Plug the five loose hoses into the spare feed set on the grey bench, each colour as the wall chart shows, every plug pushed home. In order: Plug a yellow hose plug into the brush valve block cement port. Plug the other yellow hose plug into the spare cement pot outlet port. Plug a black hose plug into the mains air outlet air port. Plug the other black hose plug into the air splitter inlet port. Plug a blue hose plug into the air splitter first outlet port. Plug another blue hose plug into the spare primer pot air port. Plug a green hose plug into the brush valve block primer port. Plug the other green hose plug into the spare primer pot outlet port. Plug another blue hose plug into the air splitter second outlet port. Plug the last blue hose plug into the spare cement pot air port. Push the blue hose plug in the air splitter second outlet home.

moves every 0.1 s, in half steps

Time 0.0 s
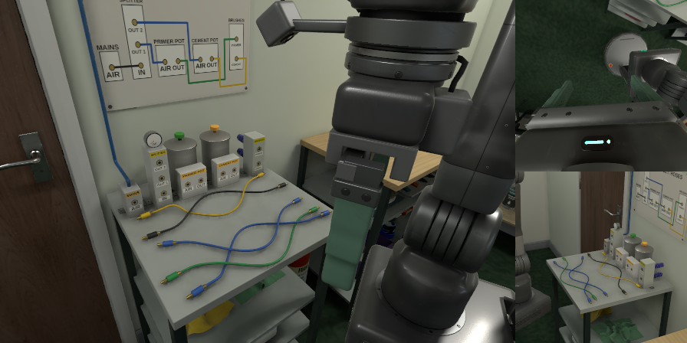C530 R522544297500600500546500589110e593476357

R499500502500500500460
R490500516500504500460
R474500535501508503460
R458498557501512503500
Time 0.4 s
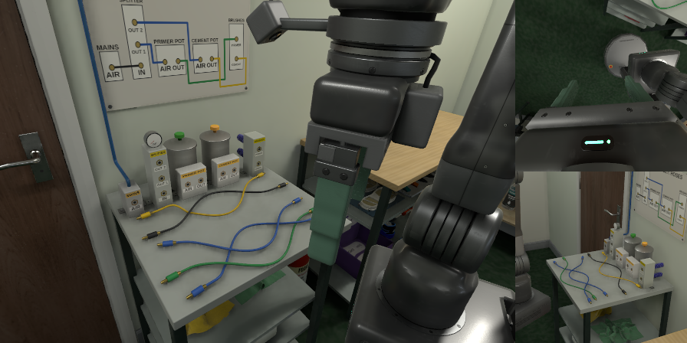C530 R519545302499600500550500587078e593476356

R446498572501514503460
R439500582501516503460
R437500586503516503474
R439500586503516503500
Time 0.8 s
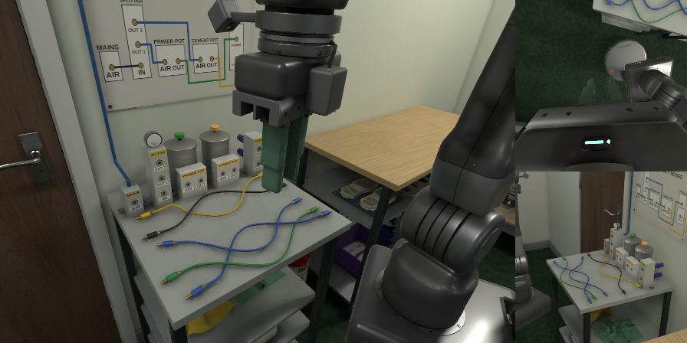C530 R506544319498600501559500581023e593475353

R443500588503516503500
R448500592505518504500
R453500594505518504500
R459500596503516503500
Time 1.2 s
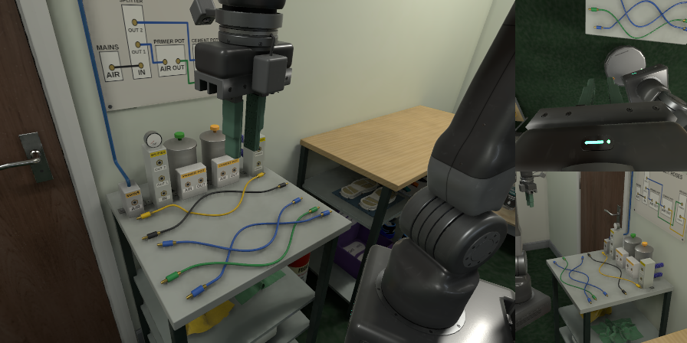C530 R495545338496600504569500572023e589475350

R464500600503516503500
R473498603505516504500
R480500603505516504500
R488500604503518503500
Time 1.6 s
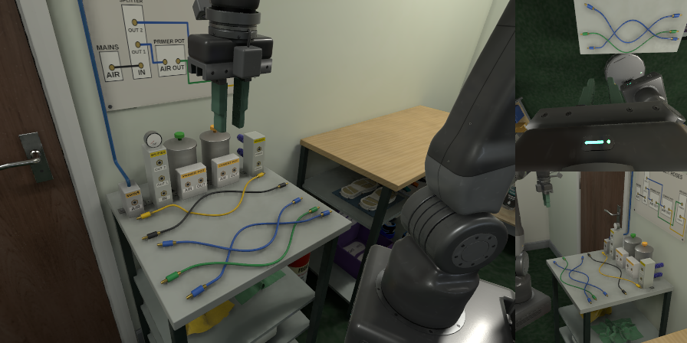C530 R490545360495600506577500564023e585475349

R496498605503518503500
R503498603506516502500
R509500603506516502500
R516500604504516501500
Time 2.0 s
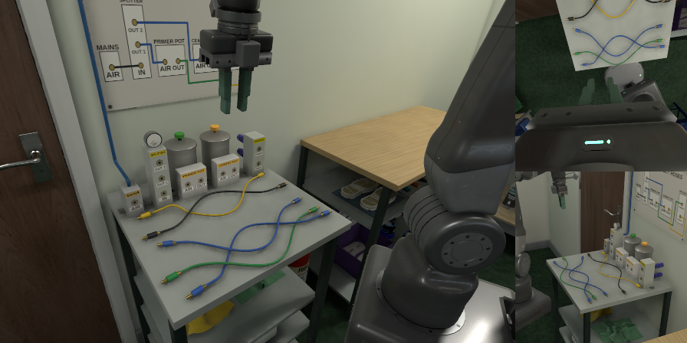C530 R491545382494599509584500553023e582475349

R525498602504516501500
R532498601506516502500
R535500598506518502500
R537500596504518501500
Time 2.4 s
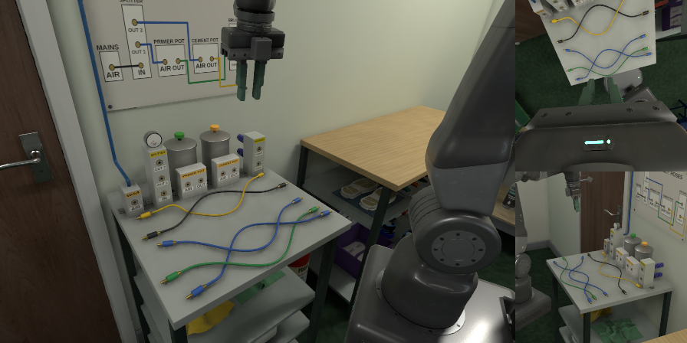C530 R498545403494599512590500543023e581475351

R539498597504516501500
R540498595506516502500
R540500591506516502500
R534500578504516499500
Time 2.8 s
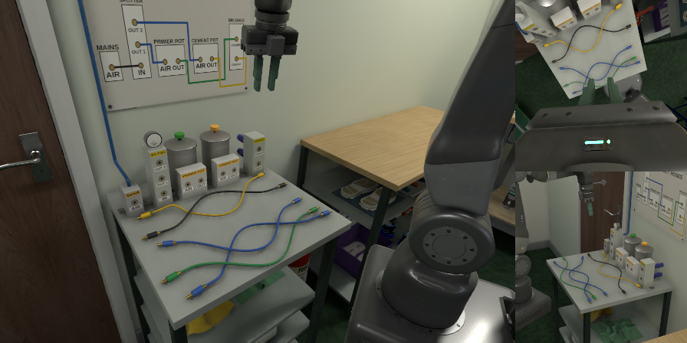C530 R506545423494599515595501532023e579476353

R527500561504514499500
R516500538
R508498513502504501500
R502498501
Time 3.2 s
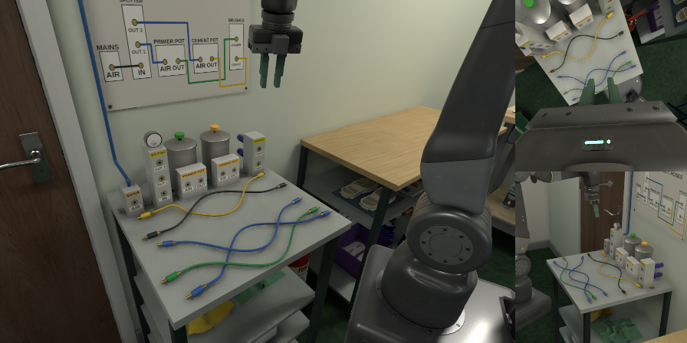C530 R509545430495599516596500526023e577476356

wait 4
R501498498
hold
hold
hold
R503504499
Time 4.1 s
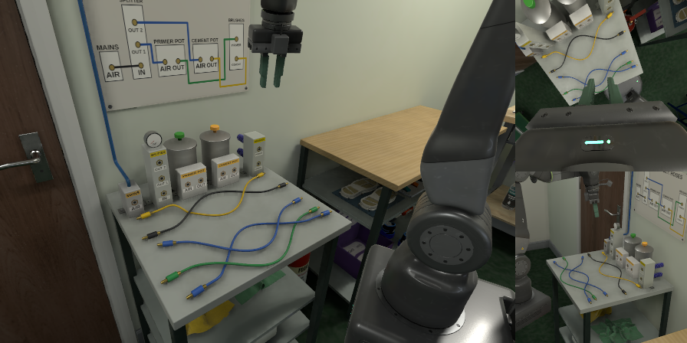C530 R509544430495598517597500526023e577476356

R503514499e500514500
R501528498e500532500
R500540500e500544500
R500550500e497544501
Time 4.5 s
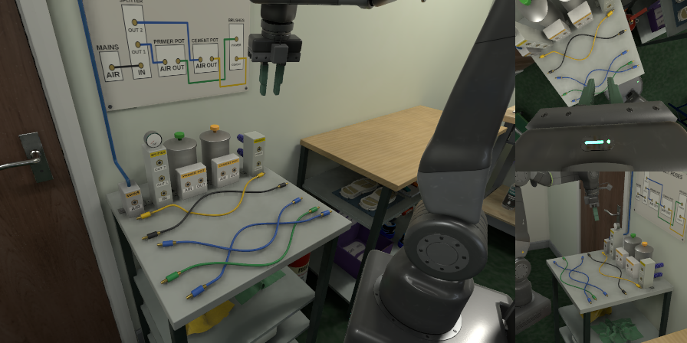C530 R509550430495598517597500526023e577481356

R501554498e497542501
R501548498e500542500
R501540498e500542500
R502538501e500542500
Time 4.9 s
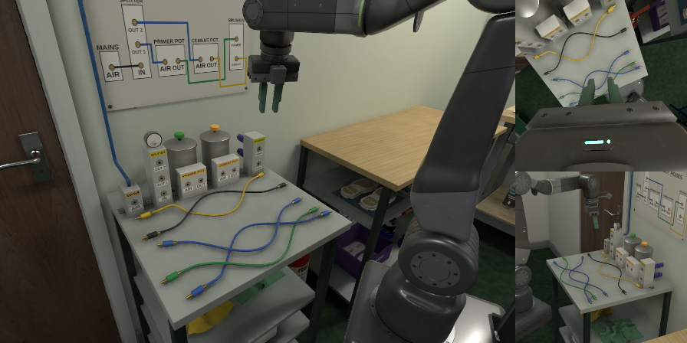C530 R509561430495598517597500526023e577490356

R500538500e500542500
R501540498e500542500
R501540498e500542500
R503540499e500542500
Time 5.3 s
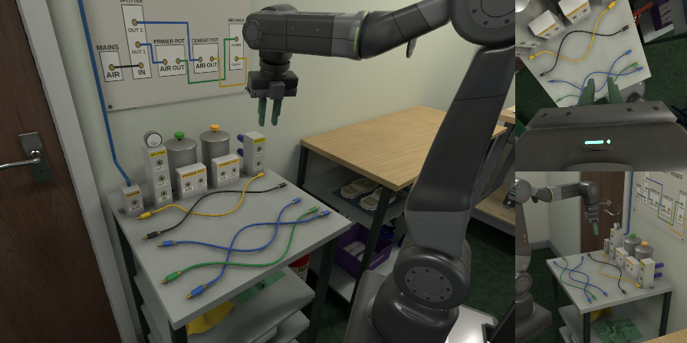C530 R509570430495598517597500526023e577499356

R500540500e500542500
R501534498e500542500
R501520498e500534500
hold
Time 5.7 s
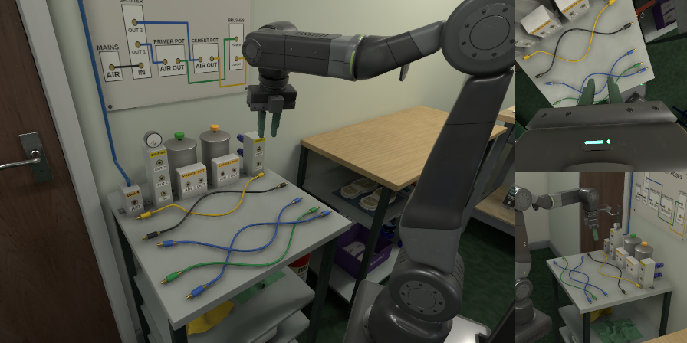C530 R509577430495598517597500526023e577508356

hold
hold
hold
hold
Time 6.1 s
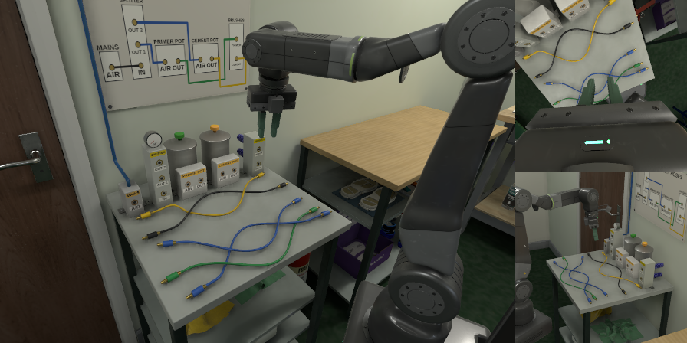C530 R509577430495598517597500526023e577508356

R499516521504496501477
R494530545509492503500
R490542564514490503500
R488546574514488503500
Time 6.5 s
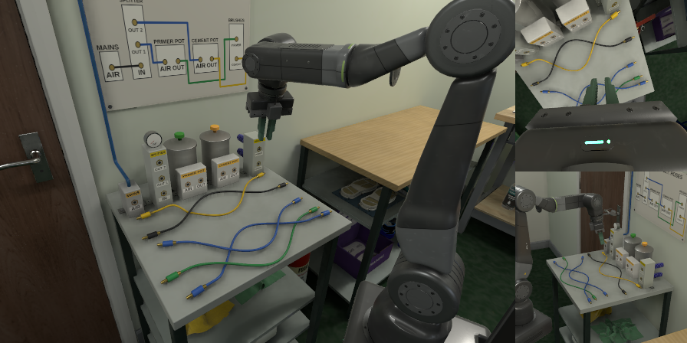C530 R507583440493597523595500532002e573509359

R489550579515486505500
R490550579514486507500
R490548579514488507500
R489548579516488508500
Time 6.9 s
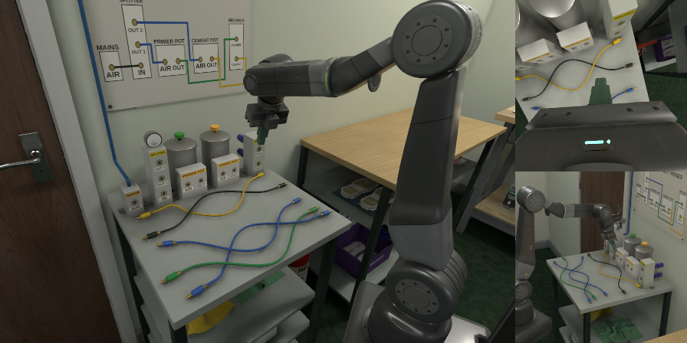C530 R505594457486594531591500541000e566511367

R489550579517488506500
R489552577514488507500
R489556572514486507500
R491562565516486508500
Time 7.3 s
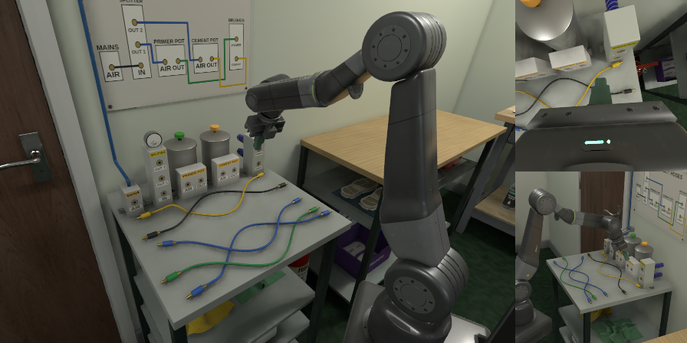C530 R502606474478589539587500550000e560515378

R492572552516488510500
R493580538514488509500
R496586522514488509500
R496588511514488509500
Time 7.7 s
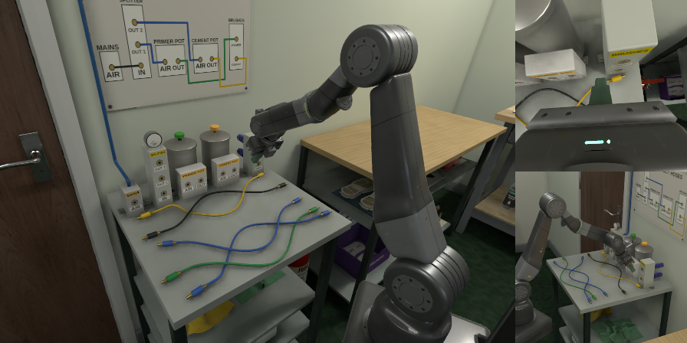C530 R501624481468583545582500557000e554520387

R491588514509492505500
R484582520505496504500
R482564521
R486542516
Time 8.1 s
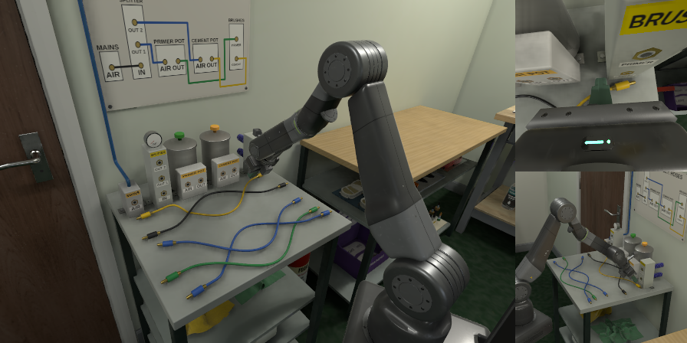C530 R498640486465581547580500559000e547527397

R501520498
R514504479
R524502470
R526502465
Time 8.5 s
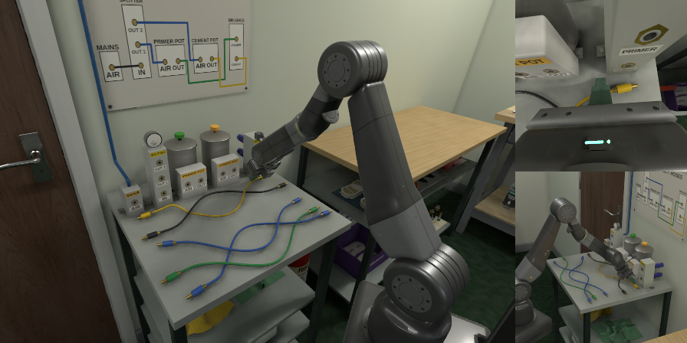C530 R500641483464580548580500560000e547527397

R526502465
R523502466
R517502476
hold
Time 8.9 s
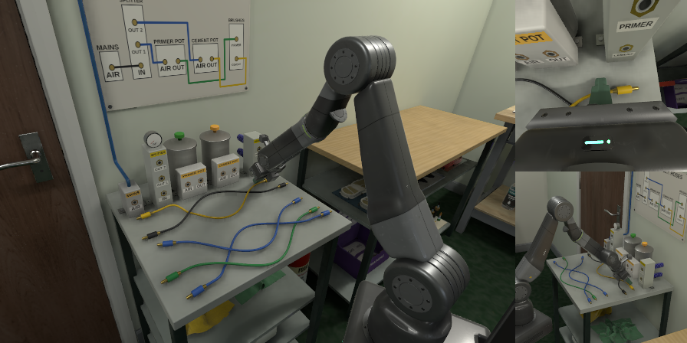C530 R503641479464580548580500560000e549525395

hold
hold
R503494492
R505486493497500497540
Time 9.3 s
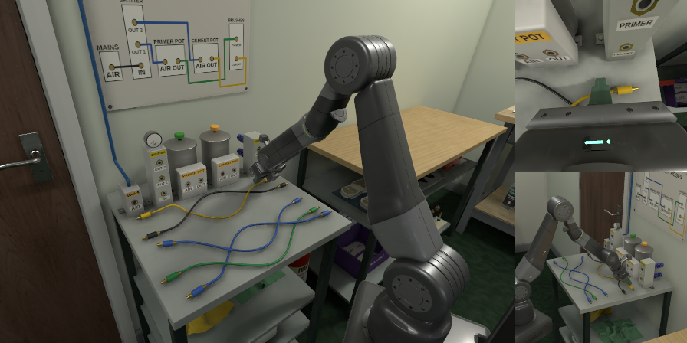C530 R503641478465581547580500559000e549525394

R503478497497510497540
R501478498496522499540
R501480496494530498540
R503480499495532496540
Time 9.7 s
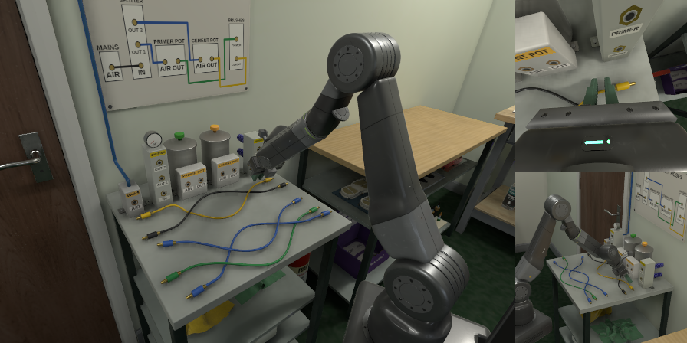C530 R504636478474583549589500546023e550523392

R504478501495536496534
R506478502494536498500
R506480500494536500500
R507480498494536500500
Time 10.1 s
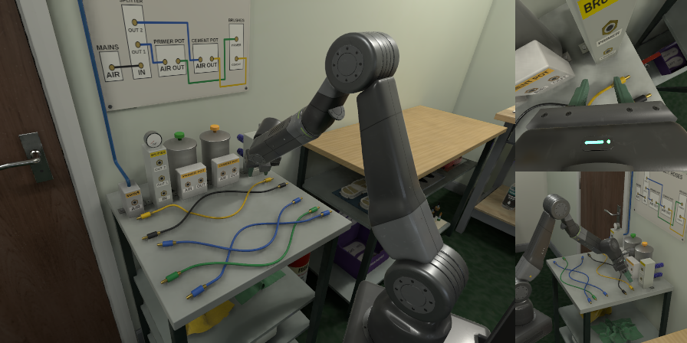C530 R505632478489586551598500521046e548523390

R511482500494536498500
R512482502494536500500
R512484502494536500500
R512486502492536499500
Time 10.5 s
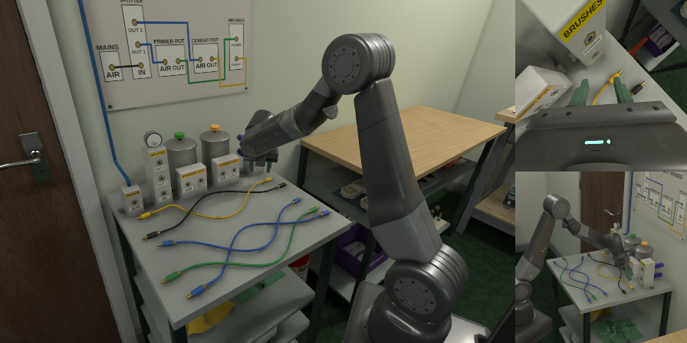C530 R507629479503588547600500494046e547523389

R514488503494536500500
R516490504493534502500
R514496503493530502500
R509504503496526501500
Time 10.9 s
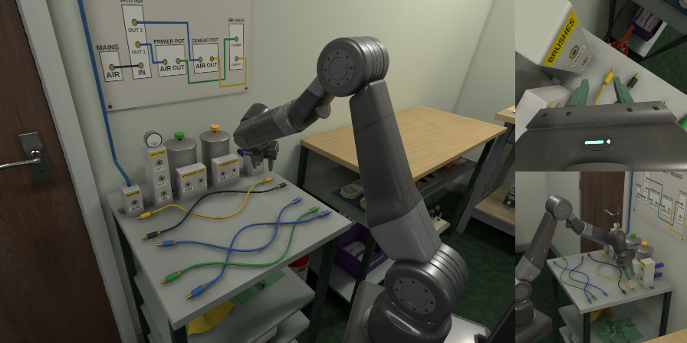C530 R510628480513590541595500470046e545525391

hold
R503500499500504500500
hold
hold
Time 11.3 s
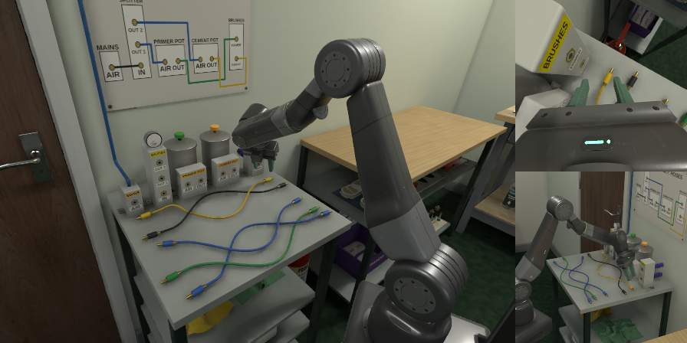C530 R510628480515591540594500466046e544526392

R508506496500510500496
R513514494499520502500
R515518493499526502500
R517516493500530500500
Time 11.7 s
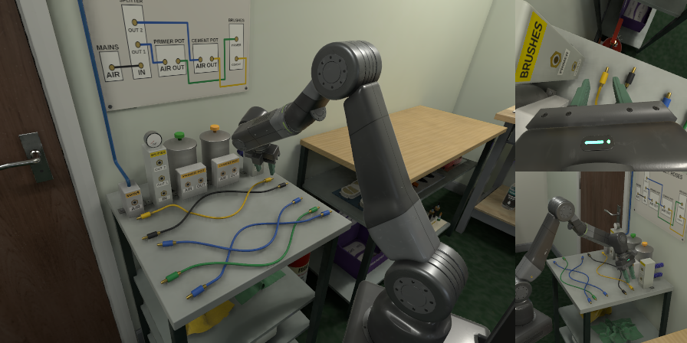C530 R512631480519591537589500455042e543527394

R515516495498532499500
R512520496497532501500
R510520497499532502500
R507520498500532500500
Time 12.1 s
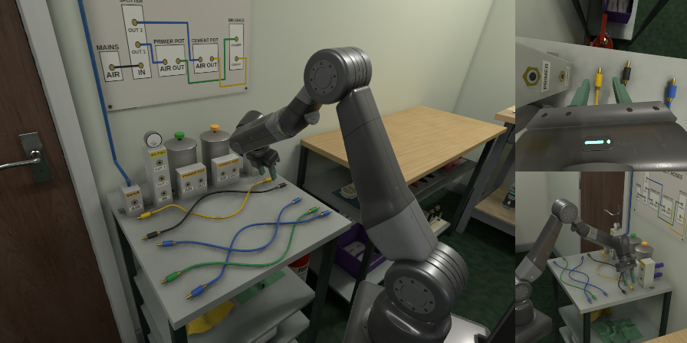C530 R515636479527591530574500433042e540530397

R504520499500530500500
R502522501499526502500
R500522500499518502500
R500520500
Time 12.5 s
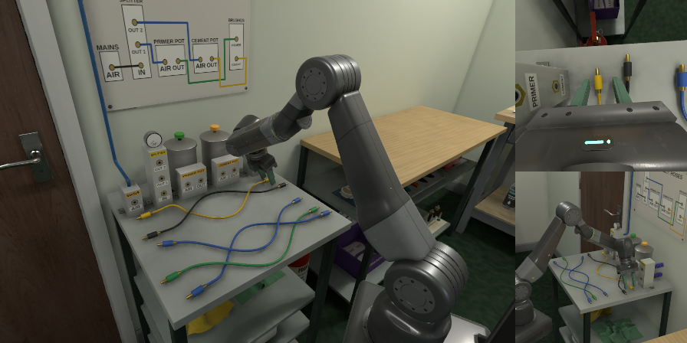C530 R515641480531592525562500421042e537534401

R500512500
hold
R501502498500500500460
R501502498500500500460
R501502498500500500460
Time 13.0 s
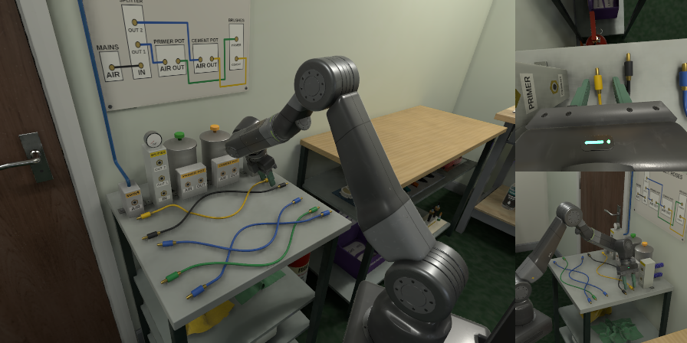C530 R515642480532592525562500421042e536535402

hold
R500502500500500500472
R503502499
hold
hold
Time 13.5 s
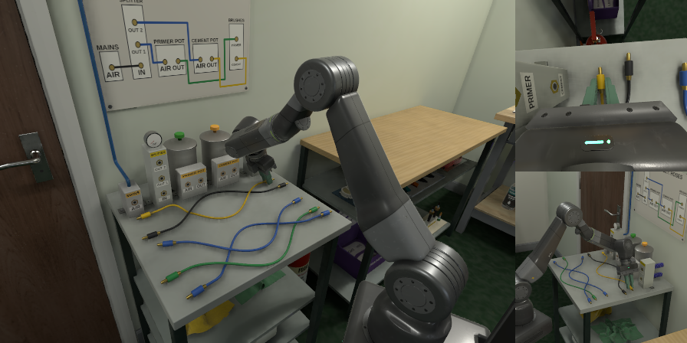C530 R515642480532592525562500421014e536535402

R503494499500494500500
R503486499500488500500
R503478499500476500500
R501476498502468501500
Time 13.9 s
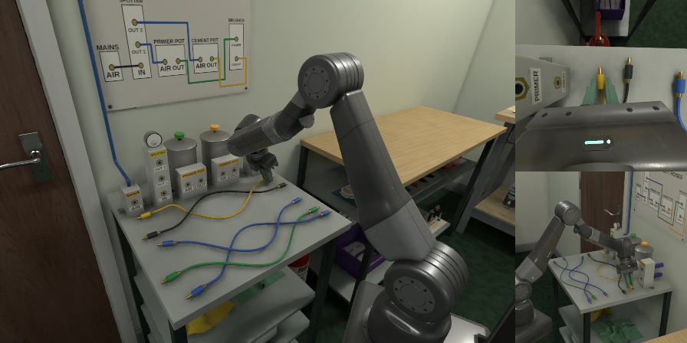C530 R515639480528592528571500430014e538533400

R501478498503464499500
R501478498501462498500
R501478498500462500500
R501478498502462501500
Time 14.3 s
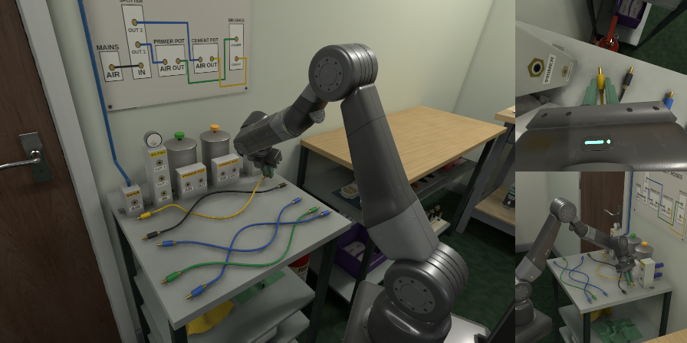C530 R515635480520591536588500452014e542529396

R503480497502462501500
R504480495503462499500
R505478493503462499500
R505480493500462500500
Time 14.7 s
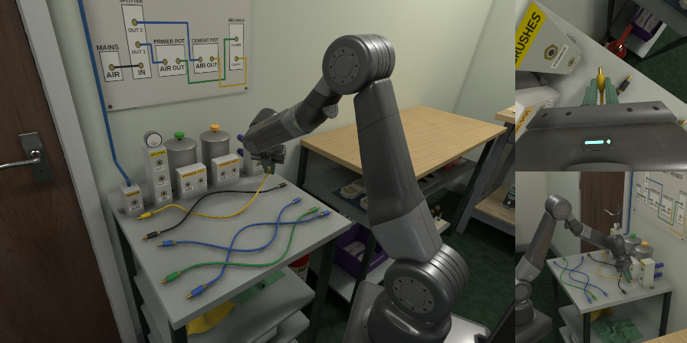C530 R515630479509591541598500479014e548524392

R505482491500464500500
R508484490502464501500
R511484487502462501500
R510486489502462501500
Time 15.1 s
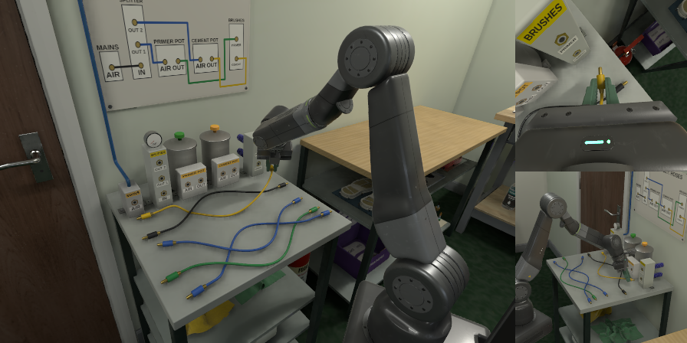C530 R517628478499590543600500503014e553520388

R503496497500462500500
R495504507501462498500
R491510512501462498500
R490510511502462501500
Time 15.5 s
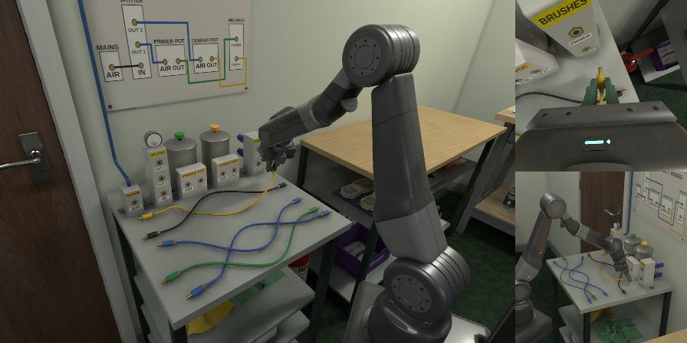C530 R516628479487590541595500530014e555520388

R492508510501462503500
R492508510502464501500
R490508511502468501500
R492510510500472500500
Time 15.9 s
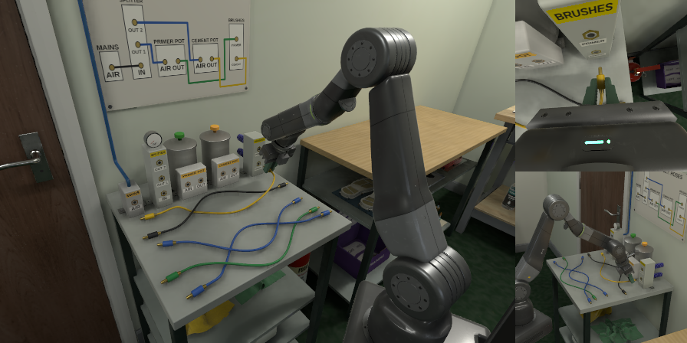C530 R514631482475589537583500556014e556521392

R496504505500484500500
hold
hold
hold
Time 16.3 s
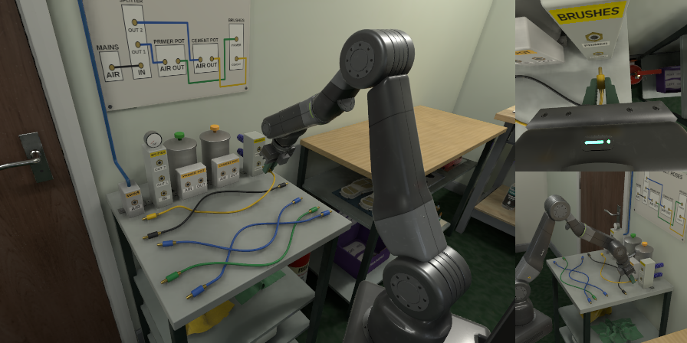C530 R513631482473590536580500560014e556522393

hold
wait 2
R501498496500498500500
hold
hold
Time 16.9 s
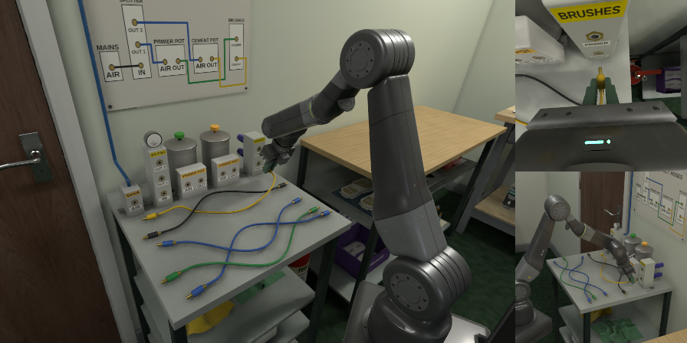C530 R513632482473590535580500560014e556522393

hold
R492494510502500501500
R484492522504500501500
R483496524
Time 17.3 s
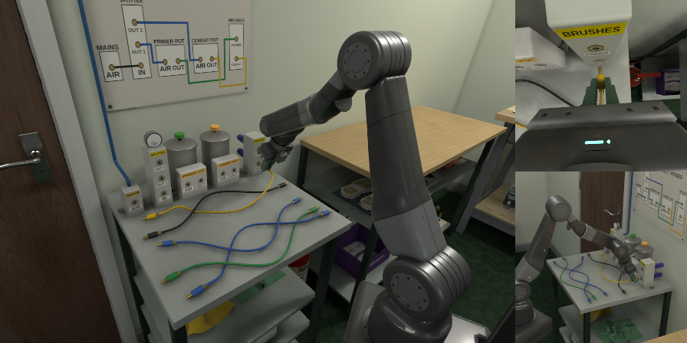C530 R511631485473589537580500560014e555523394

R485498518
R488498515
R489498513502500501500
R492496510
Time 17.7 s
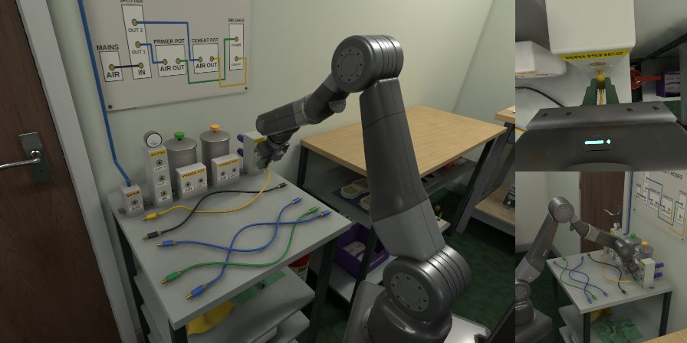C530 R508631488473589537580500560014e553525397

hold
R499496502
hold
R499496504
R495496509
R489496517503500503500
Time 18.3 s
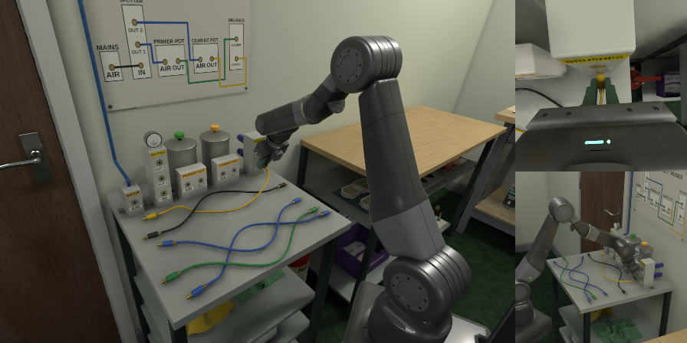C530 R508631489473589536580500560014e553525398

R486496521
R486496521505500504500
R486496521
R486496522
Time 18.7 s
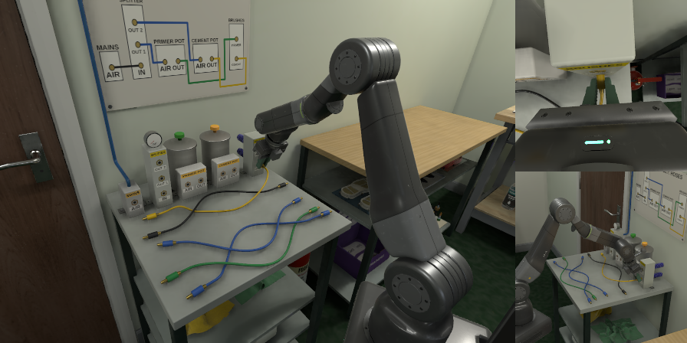C530 R507631490472589536580500560014e552526399

hold
R486496521
R491496512506502502500
R499496504504502501500
